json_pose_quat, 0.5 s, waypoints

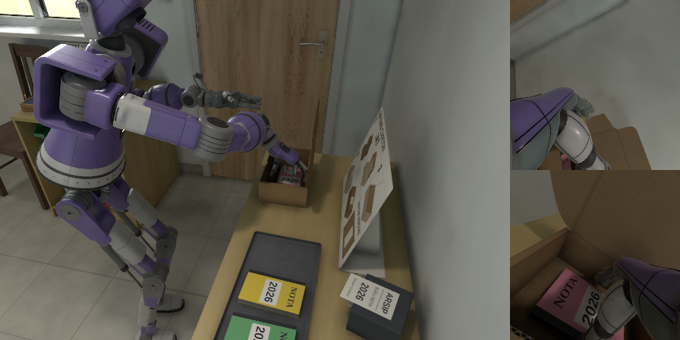R 564 49 35, 2 0 -100, 97 -22 2, 96, tips 15 -12 123, 24 106 124, 6 106 125, -10 41 66. L 415 228 236, 68 -72 13, -73 -64 26, 96, tips 15 12 123, 21 -106 124, 4 -106 125, -13 -107 122. Base. Camera 462 -975 774, -1 82 -57, 100 1 0
{"right": {"position": [0.564, 0.049, 0.035], "rotation": [0.008, 0.782, 0.624, 0.008], "gripper": 0.096, "thumb": [0.015, -0.012, 0.123], "index": [0.024, 0.106, 0.124], "middle": [0.006, 0.106, 0.125], "ring": [-0.010, 0.041, 0.066]}, "left": {"position": [0.415, 0.228, 0.236], "rotation": [0.387, 0.636, -0.180, 0.643], "gripper": 0.096, "thumb": [0.015, 0.012, 0.123], "index": [0.021, -0.106, 0.124], "middle": [0.004, -0.106, 0.125], "ring": [-0.013, -0.107, 0.122]}, "base": [0.000, 0.000, 0.000]}

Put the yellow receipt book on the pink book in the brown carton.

{"right": {"position": [0.538, 0.010, 0.117], "rotation": [0.009, 0.814, 0.581, 0.007], "index": [0.024, 0.106, 0.125], "ring": [-0.010, 0.041, 0.065]}, "left": {"position": [0.415, 0.227, 0.236]}}
